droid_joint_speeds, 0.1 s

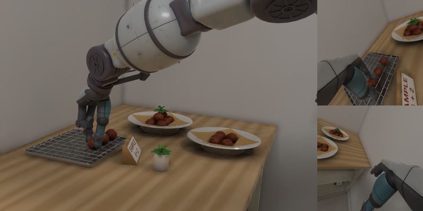R joints 34 -23 -32 136 -37 -115 4, 505 63 141, 0 0 -100, 100 0 0, 119, tips 21 -14 152, 30 130 154, 6 130 155. L joints -38 104 34 69 119 -29 -18, 700 793 44, -1 1 -100, -100 -8 1, 18, tips 21 -31 154, 23 -84 155, 9 -55 93. Torso joints 453. Base. Camera -319 1208 384, 84 -50 -22, -50 -86 6

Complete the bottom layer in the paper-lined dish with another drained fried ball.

[0.00, 0.00, 0.00, -0.01, 0.00, 0.00, 0.00, 0.00, 0.000, 0.000, 0.000, 0.000, 0.000, 0.000, 0.000, 0.000, 0.000, -0.03, 0.01, 0.01, -0.01, 0.03, 0.01, -0.02, 0.90, 0.000, 0.011, -0.005, 0.006, 0.019, 0.001, 0.000, 0.000, 0.000, 0.000, 0.000, 0.000, 0.00]
